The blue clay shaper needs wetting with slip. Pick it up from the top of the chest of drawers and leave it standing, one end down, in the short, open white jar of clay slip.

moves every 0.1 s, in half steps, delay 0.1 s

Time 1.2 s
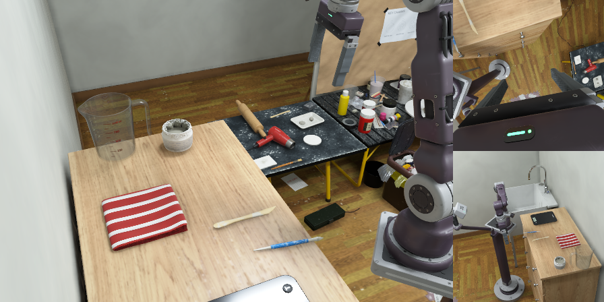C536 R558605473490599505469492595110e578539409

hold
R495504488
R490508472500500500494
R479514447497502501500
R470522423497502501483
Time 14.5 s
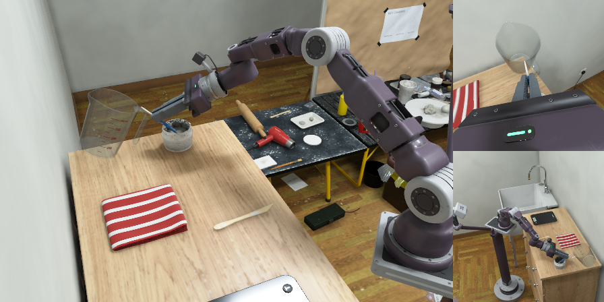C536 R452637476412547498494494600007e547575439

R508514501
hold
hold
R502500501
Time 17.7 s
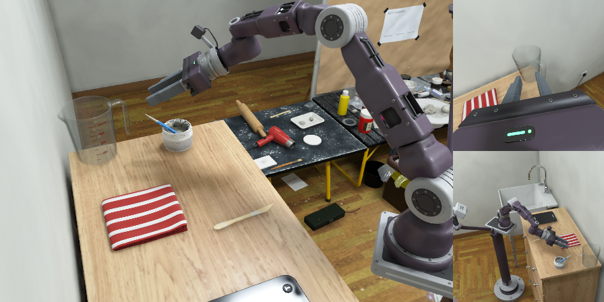C536 R450617466412547498495495600035e551561429

R398488459497504503500
R398492459497504503500
R397496461497504503500
R401500462497504503500
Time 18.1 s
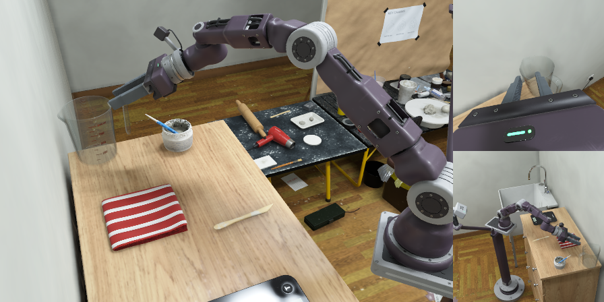C536 R430615458411546498497498600035e537568422

R412504466497504503500
R427506473
R447506481499504504500
R464506488
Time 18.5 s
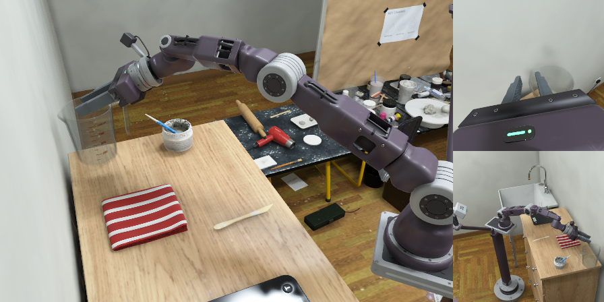C536 R414616452411545499499500600035e524580417

R481504494
hold
hold
hold
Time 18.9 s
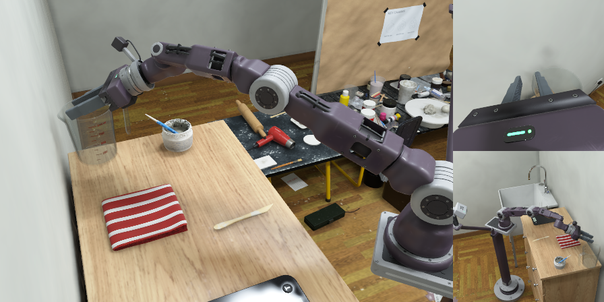C536 R411616450410544500500500600035e521586415

hold
hold
R499502502500500500497
R499506502
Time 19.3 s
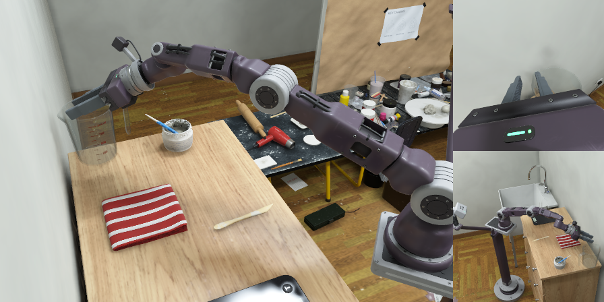C536 R411616451410544500500500600035e521586415

R499510502
R499512502
R499514502
R499514502
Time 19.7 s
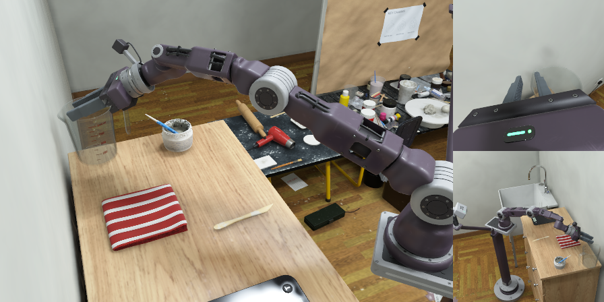C536 R410618451410544500500500600032e521586415

R499514502
R499512502
R500512500
R500512500500500500497
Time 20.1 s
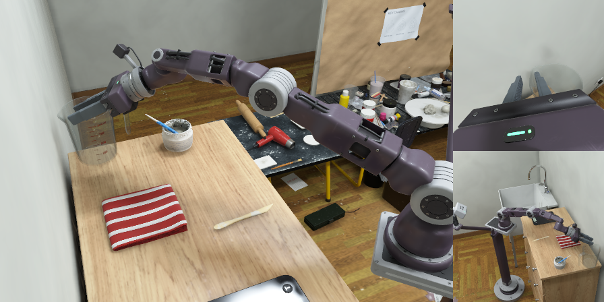C536 R410621451410544500500500600032e520587416

R500512500
R499512502
R500510500
R500508500
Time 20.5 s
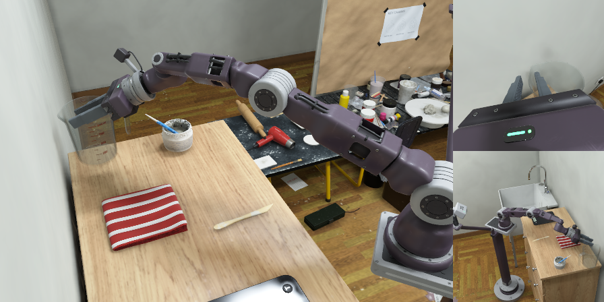C536 R410624451410544500500500600032e520588416

hold
hold
R500500500499500502497
hold
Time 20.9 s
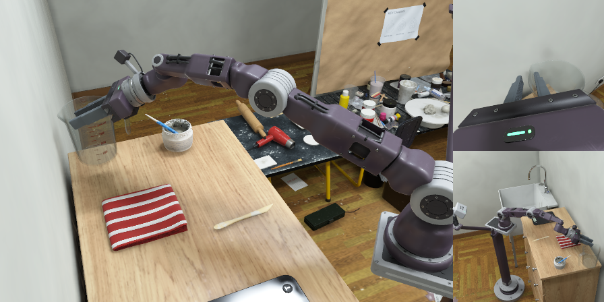C536 R410624451410544500500500600027e520588417

R500500500500500500497
hold
R500500500500500500497
hold
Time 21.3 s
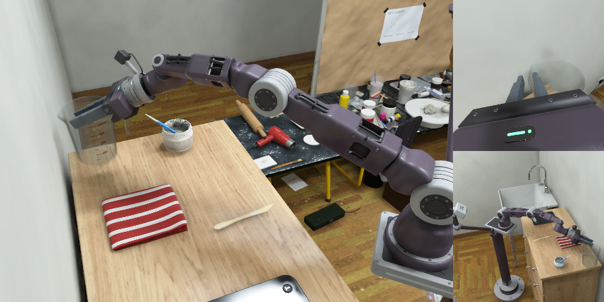C536 R410624451410544500500500600021e520588417

R500500500500500500497
hold
R500500500500500500497
hold
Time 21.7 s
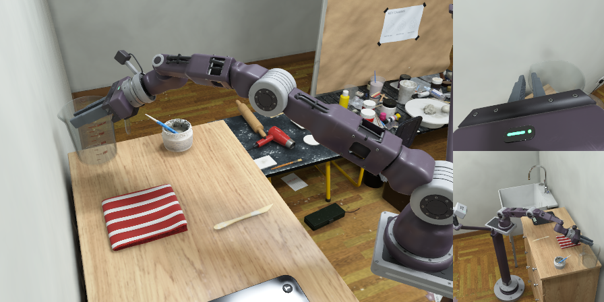C536 R410624451410544500500500600015e520588417

R500500500500500500497
hold
R500500500500500500497
hold
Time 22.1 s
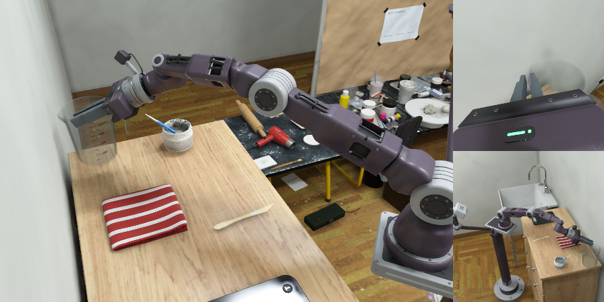C536 R410624451410544500500500600007e520588417

R500500500500500500497
hold
hold
hold
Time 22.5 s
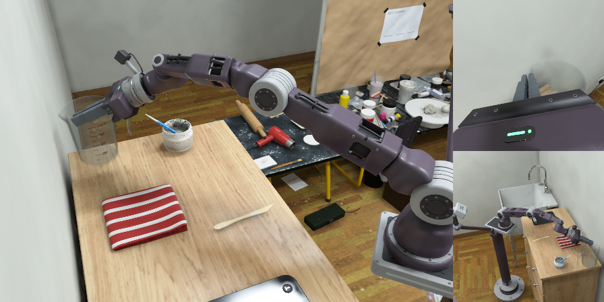C536 R410624451410544500500500600005e520588417

R506498502
R511498506500500500507
R522498511
R529498514
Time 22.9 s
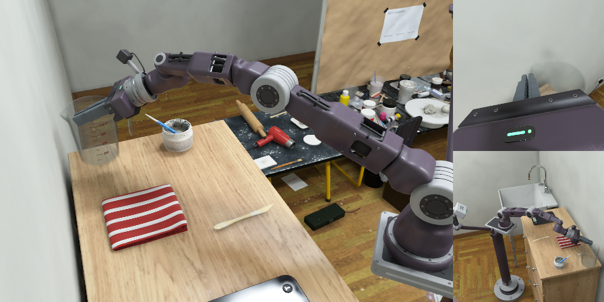C536 R412624452410544500500500600004e521586417

R534500513
R532500512
R522502509
R517502507
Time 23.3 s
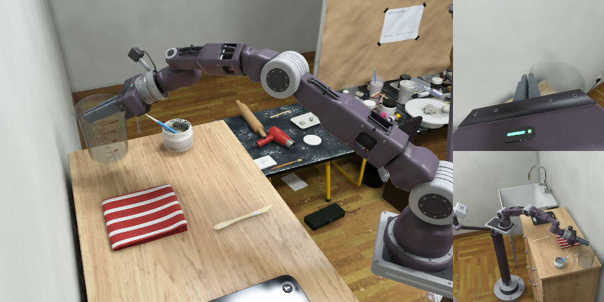C536 R418624455410544500500500600005e527580420

hold
R504502501
hold
hold
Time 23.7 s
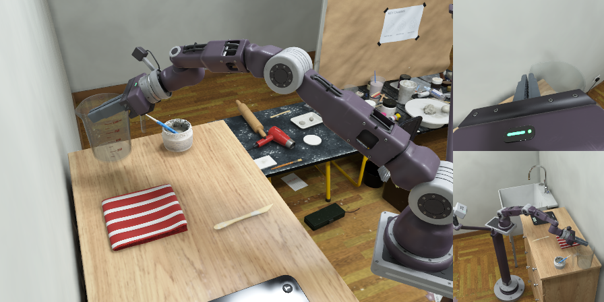C536 R419624455410544500500500600005e527579421

R500502500500500500521
hold
hold
hold
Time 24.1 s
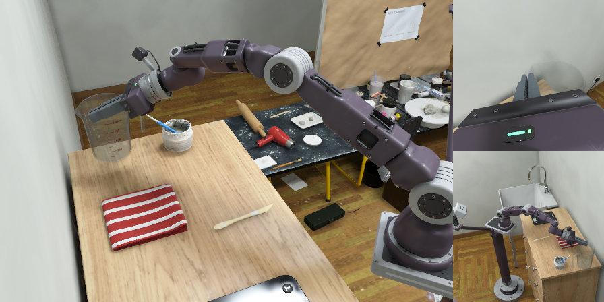C536 R419624455410544500500500600015e527579421

hold
hold
R502496501
R508488501
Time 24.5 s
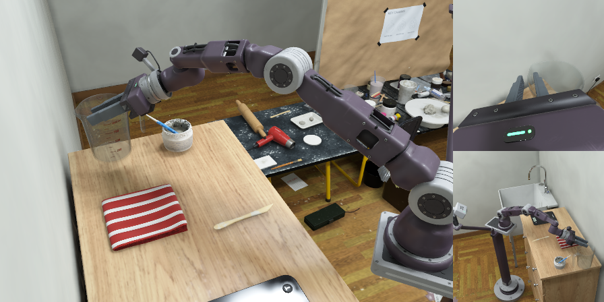C536 R419624455410544500500500600026e527579421

R516478501
R527466500
R538454499500500500515
R551442499
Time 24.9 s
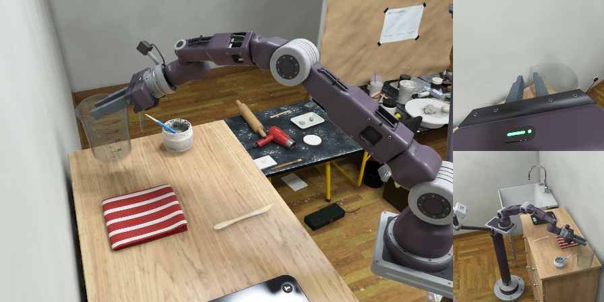C536 R424618455410544500500500600026e532572420

R557440499498500499532
R559444500
R552452500500500500534
R538466499
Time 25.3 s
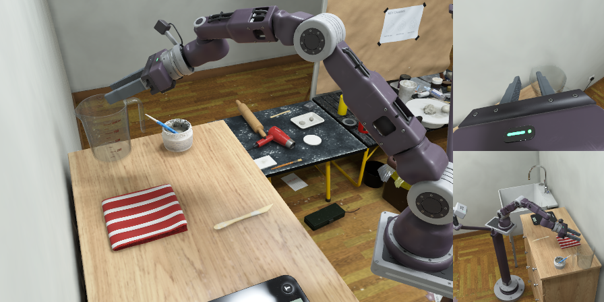C536 R435607455410543500501500600060e542560419

R523480499
hold
hold
hold
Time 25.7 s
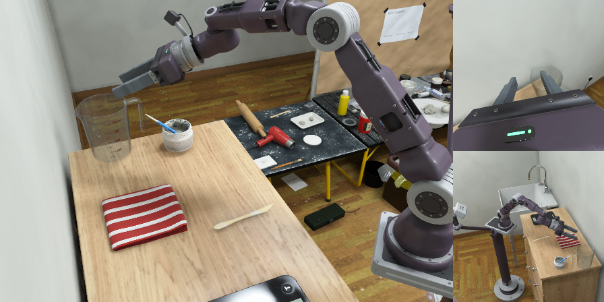C536 R438604455410544500501500600060e544558418

hold
hold
hold
hold
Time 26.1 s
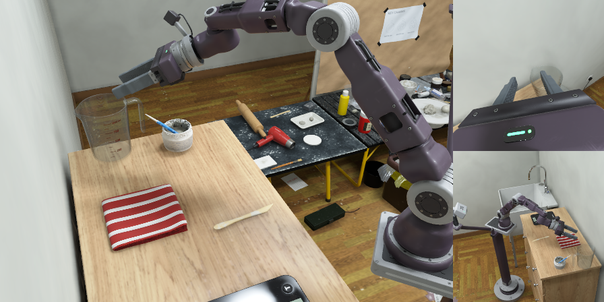C536 R438604455410544500501500600060e544558418

hold
hold
hold
hold
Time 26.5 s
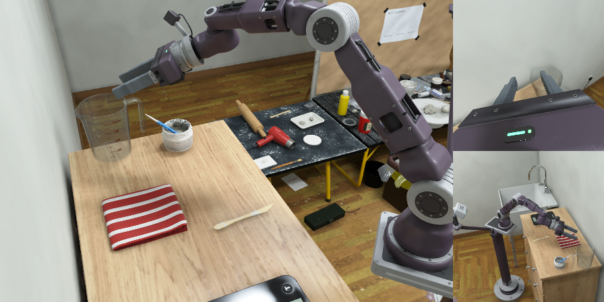C536 R438604455410544500501500600060e544558418

hold
hold
hold
hold
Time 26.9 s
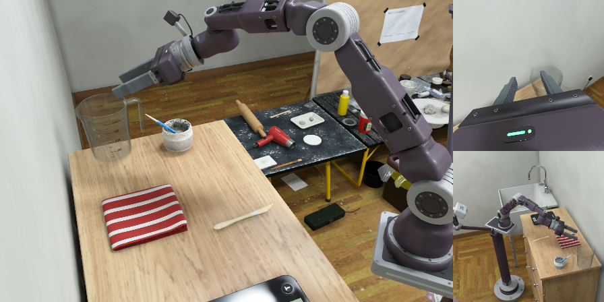C536 R438604455410544500501500600060e544558418

done
